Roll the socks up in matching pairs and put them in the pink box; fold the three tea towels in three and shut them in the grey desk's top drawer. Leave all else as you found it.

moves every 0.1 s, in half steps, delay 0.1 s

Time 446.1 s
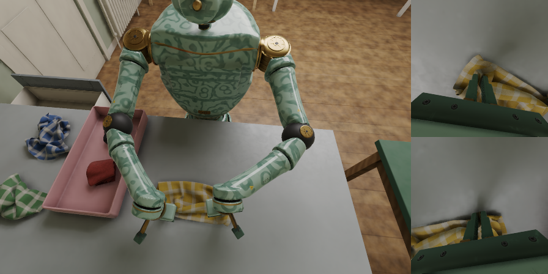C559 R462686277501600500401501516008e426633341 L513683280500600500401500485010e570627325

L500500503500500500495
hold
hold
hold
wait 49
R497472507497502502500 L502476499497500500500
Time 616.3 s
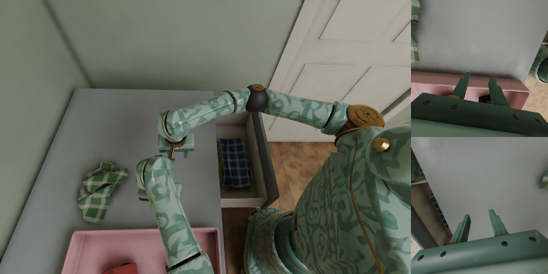C557 R483672340500600507400501492042e547626371 L475673296499600493599500488042e512622238

B506517496
B504511498
hold
B501501500
B502500499
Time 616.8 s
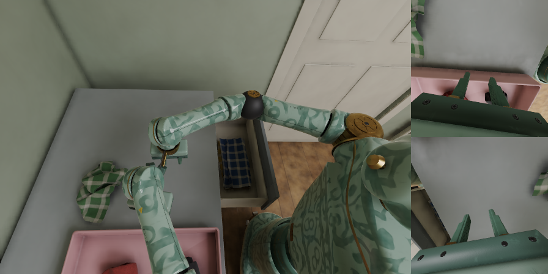C557 R479672334500600507400501493042e543626365 L470673291499600493599500487042e507622232

B505501499
B506502499
B508503499
B510504498
B511504498
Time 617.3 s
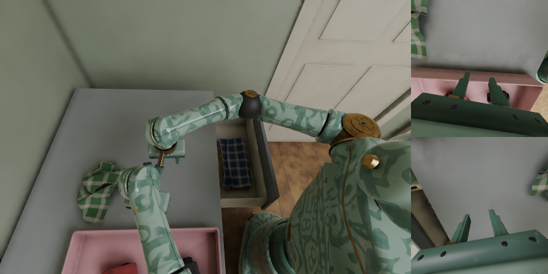C557 R477672335500600507400501493042e541626365 L468673292499600493599500486042e504622232

B512505498
B514505498
B516506498
B517506498
B517507497
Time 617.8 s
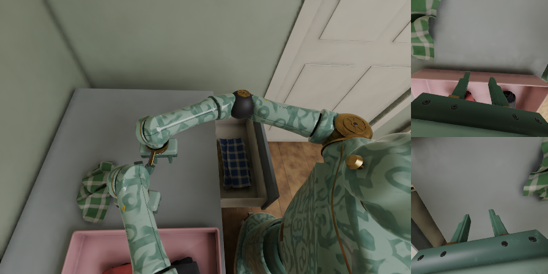C557 R470672335500600507400500494042e534626365 L461673292499600493599500486042e496622232

B518507497
B519507497
B520508497
B520508497
B521508496
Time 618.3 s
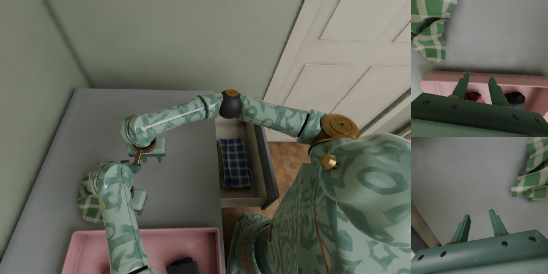C557 R461672336500600507400501495042e525626365 L451673293499600493599500485042e486622233

B521508497
B520508497
B520507497
B520507497
B519507497
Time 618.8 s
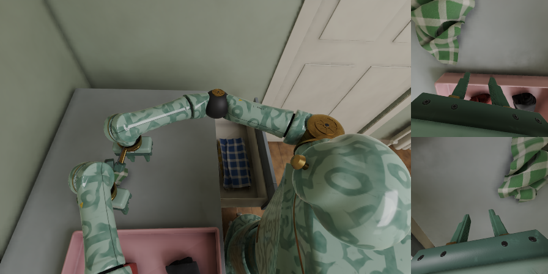C557 R449672336500600507400500496042e513626365 L439673294499600493599500483042e472621233

B518507497
B518507497
B517507497
B515506497
B514505498
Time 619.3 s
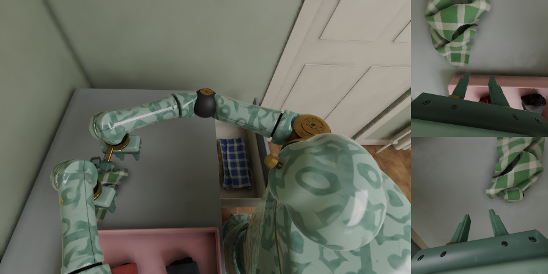C557 R441672337500600507400501497042e506626365 L430673295499600493598500482042e464621234

B513505498
B511504498
B510504498
B508503499
B506503499
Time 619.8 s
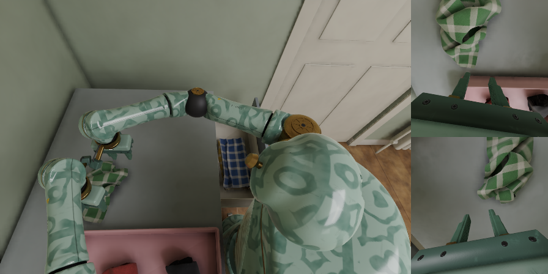C557 R434672338500600507400501498042e499626365 L423673296499600493598500482042e456621234

B504502500
B503501500
hold
hold
hold
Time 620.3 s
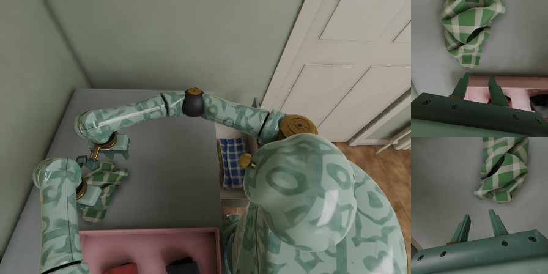C557 R432672338500600507400501498042e497626365 L421673296499600493598500482042e454622234

R498516496497490499500 L494516497502498499500
R495534496496480500497 L484532495503494501497
R493544495493476499500 L478542493503494501500
R493540495493476499500 L478540493503494501497
R494540494494476501500 L480540492504494500500
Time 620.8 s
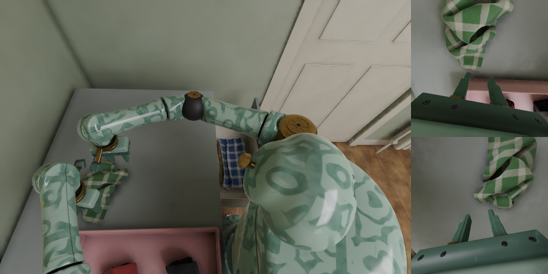C557 R431679337500600503401501485039e497632364 L418679295499600495599500485038e454626235

R494538494494476501500 L483538493504494500500
R496532497496484500500 L488532495
R499524498 L496524497
R500518500 L500518500
R500520500 L502518499
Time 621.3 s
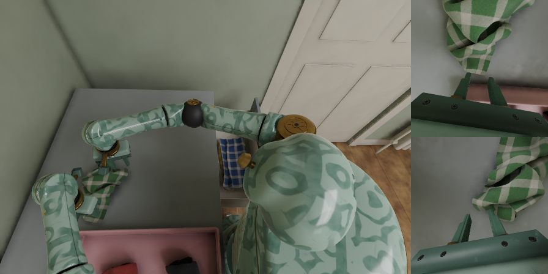C557 R430687336500600499404500472039e498637362 L415687293500600497599500488038e455631235

R499520498 L502520499
R499518498 L502520499
R499518498 L502520499
R500518500 L502520499
R500520500 L500520500
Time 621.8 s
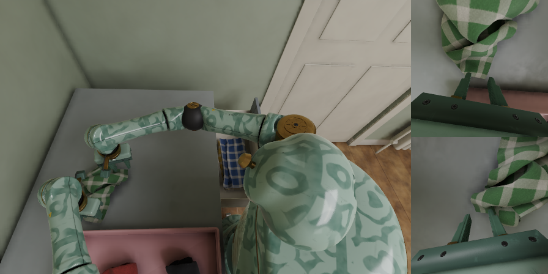C557 R429692336500600500404500472039e498640361 L415693293500600497599500488038e455634235

R500518500 L500520500
R499518498 L502520499
R500518500 L502518499
R500512500
L501502502
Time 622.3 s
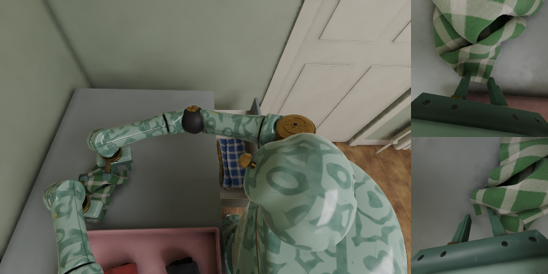C557 R429698336500600500404500472039e498642360 L415699293500600497599500488038e456637236

hold
hold
hold
R500504500 L501502497
R500514500 L499512498
R502522499 L497518499
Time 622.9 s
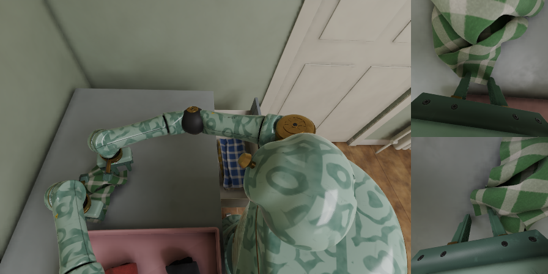C557 R429699336500600499404500472039e498643359 L415699293500600497599500488038e456638236

R503518501 L500514500
R502512499 L502510499
R500510500502500499500
L502508499
R503508501
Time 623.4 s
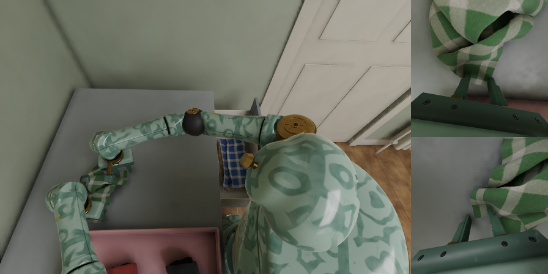C557 R429701336499600500404499472038e498644359 L414701293499600497599501488038e457638236

R502508499501500497495 L500506500499500498496
R500506500 L498506501
R497506499501500497495 L498506501499500498495
R496506500 L496506500
R495506498500500500496 L496506500499500498495
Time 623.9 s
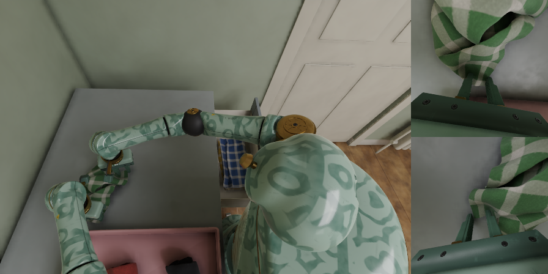C557 R428701336500600500404500472028e498643358 L414701294499600497599500488029e457638237

L496506500
R496506500502500499495 L496506500500500500496
R496506500 L495506498
R496506500501500497496 L495504498499498498495
R495506498 L496506500
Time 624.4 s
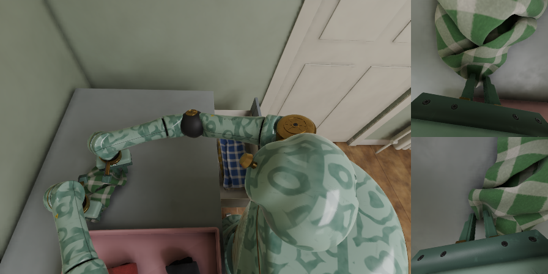C557 R427701336499600500404499472014e497643356 L412701294499600497599501488014e457638239

R495506498500500500496 L496506500500500500496
R495506498 L496506500
R496506500502500499497 L496506500499500498497
R496506500 L496506500
R496508500500500500495 L496506500500500500495
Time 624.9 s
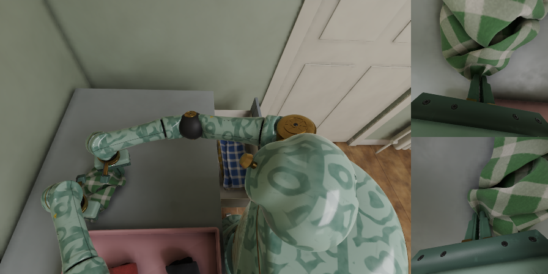C557 R426701335500600500404500472004e496642354 L411701294499600497599500488004e457638240

R495506498500500500500 L493506499
hold
R497508499
L499506498497500499500
hold
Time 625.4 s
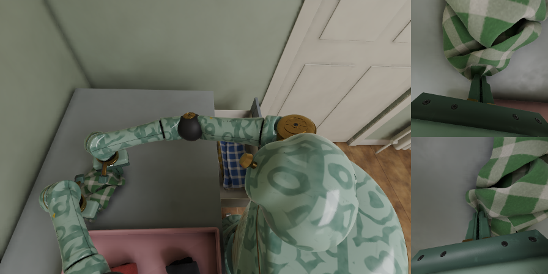C557 R425701335500600500404500472002e495642352 L410701294499600497599500488002e458638242

hold
R499494503502506499500 L502492499
R497478508502512499500 L505478497
R497466508503514501500 L508466498500502500500
R500460509501514502500 L511462499
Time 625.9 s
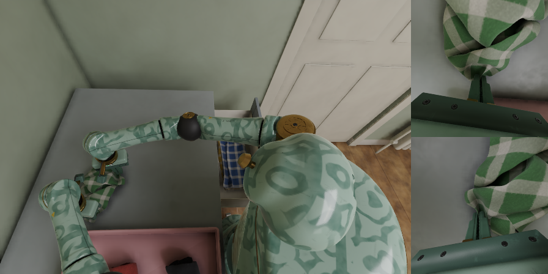C557 R424699336500600501403500476002e495641353 L410699294500600496599500488002e457637240

R500462509500514500500 L511464499
R501464511502514499500 L510464497
R505458513503514501500 L510458497500502500500
R510452519503514501500 L513452500
R516450526502512499500 L516448501497502499500
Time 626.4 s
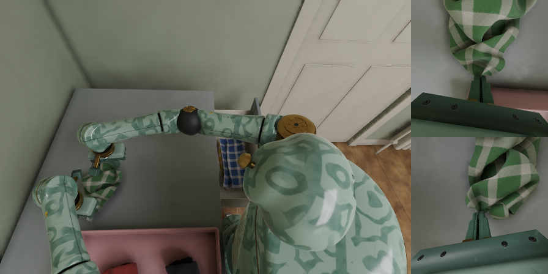C557 R425688339499600502401500489002e496636358 L413688293499600497599501487002e455631235

R516448526502512499500 L516448501
R516448526502512499500 L515450499
R515448524502512499500 L515450499
R515450524502512499500 L516448501500502500500
R515450524502512499500 L516448501
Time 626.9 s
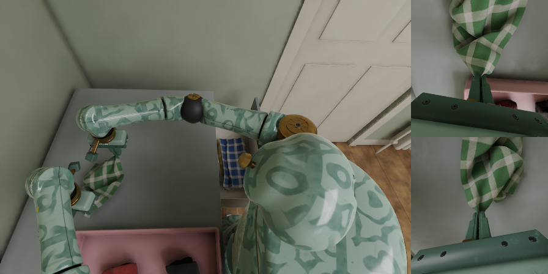C557 R428675346500600504400500500002e498629365 L417675293499600496599500486002e454624233

R516452521503512501500 L516452501498502501500
R517454518504510503500 L516456501
R516458517502508504500 L517456502497502504500
R515458515501508502500 L517456502
R516458517501508502500 L519458501499502503500
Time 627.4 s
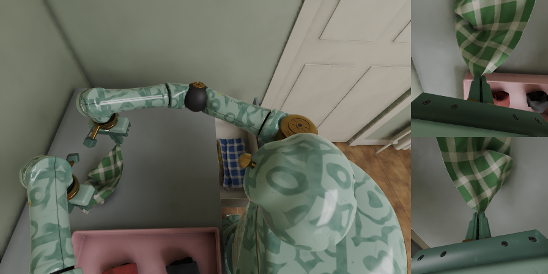C557 R432664351498600506400498508002e500624370 L420664294498600495599502485002e454618232

R516456517502510504500 L516458501500500504500
R514456518502510504500 L516456501
R513460516501508502500 L517460502499502503500
R509474509 L510474502
hold
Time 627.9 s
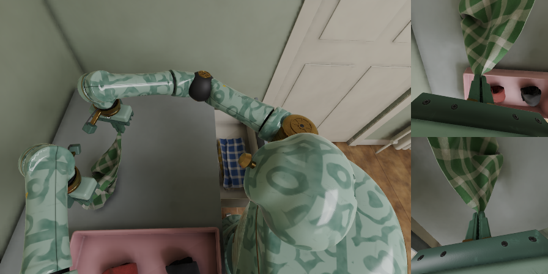C557 R435653355497600508401495516002e503617375 L425653294494600494599505484002e455611231

hold
hold
R502498499501502502500
hold
L502498499
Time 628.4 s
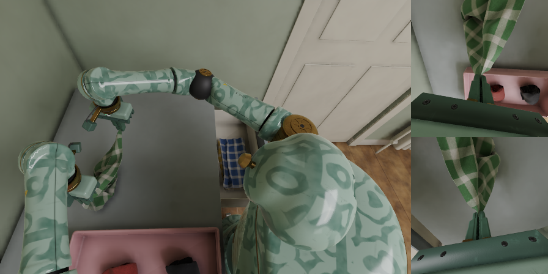C557 R436652355496600508402495517002e503617376 L425652294494600494598505483002e455610231

hold
hold
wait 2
R511470503501500502500 L512470501500500504500
R520438508501500506500 L520440503501500506500
R528420510502500508500 L527420504499500507500
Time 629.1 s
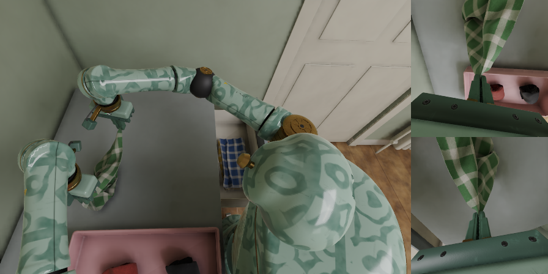C557 R437646356494599509402493517002e505613378 L427646294492599494598507483002e455606231

R530424509503500505500 L529422503498500505500
R525426509502500504500 L525426505499500507500
R523424508501502506500 L524426503501500506500
R525424509501502506500 L527424504501500506500
R530424509503500505500 L527424504499500507500
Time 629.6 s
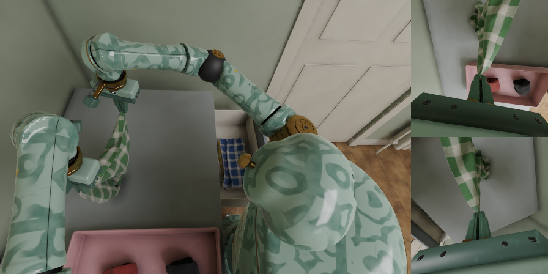C557 R443629358489599510402487517002e510603381 L433629295487599494598512484002e459594231

R531428508503500505500 L530428505498500505500
R536432508503500505500e536444508 L537432505500498504500
R540432508 L540432506500500504500
R542432507502500504500 L541432505498500505500
R540432508503502505500e544444502 L534440505500500504500
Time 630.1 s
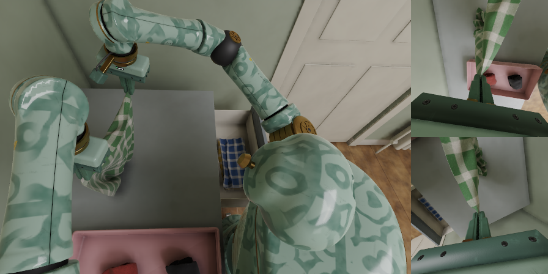C557 R453609361485598512403483517002e520587383 L442609297481598493597517484002e468578234

R538438507 L520466503502500504500e527464499
R524458503499500503500 L506488499501500502500
hold
R499498503500500500500 L498500501
hold
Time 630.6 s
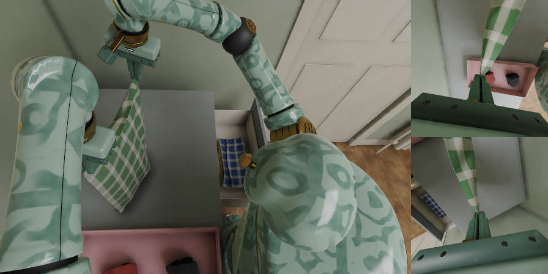C557 R458601362483598513403481517002e526580383 L445605297480598494597519484002e472573234

hold
hold
hold
hold
hold
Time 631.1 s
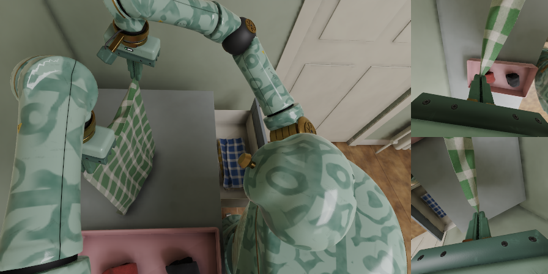C557 R458601362483598513403481517002e526580383 L445605297480598494597519484002e472573234

hold
hold
hold
hold
hold
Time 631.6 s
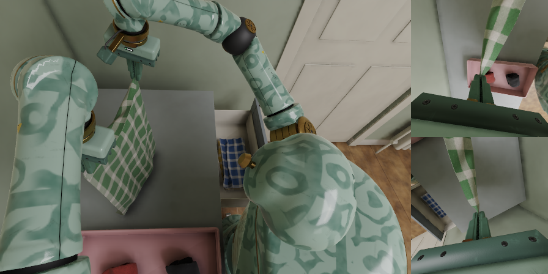C557 R458601362483598513403481517002e526580383 L445605297480598494597519484002e472573234

hold
hold
hold
hold
hold
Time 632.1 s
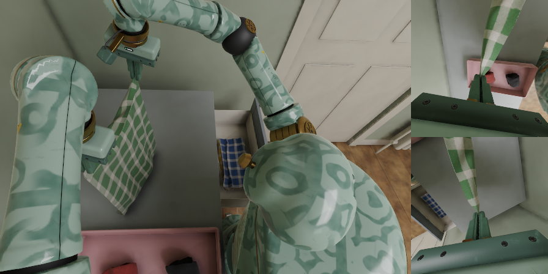C557 R458601362483598513403481517002e526580383 L445605297480598494597519484002e472573234

hold
hold
hold
hold
R509498500502500512500 L513490500502500512500
R517496502506500524500 L524480503502500526500
